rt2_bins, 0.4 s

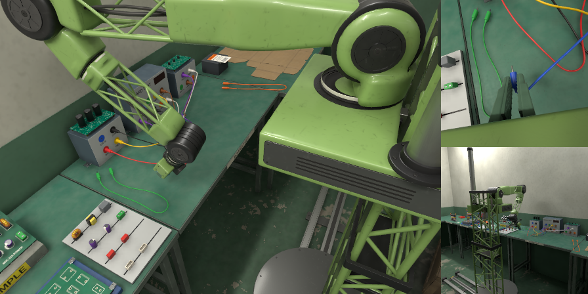R 589 87 63, 59 -4 -81, -7 -100 0, 12. Base. Camera 38 598 790, 39 -65 -65, -88 -47 -5

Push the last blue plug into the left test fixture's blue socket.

0 159 125 137 128 128 128 255 128 128 128
